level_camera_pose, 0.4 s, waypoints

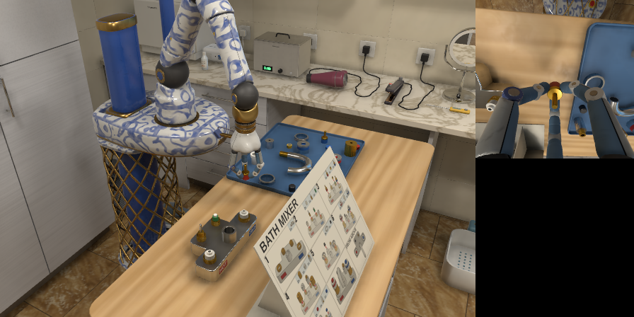R 13 716 1105, 0 100 1, 82 -1 57, 19, tips 0 -17 146, 15 9 146, -15 8 146. Base. Camera 810, -1 52 86, 100 2 0
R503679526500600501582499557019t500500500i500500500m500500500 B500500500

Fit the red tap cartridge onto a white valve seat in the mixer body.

R496677502500600501581499558004t500509496i488492494m511493494
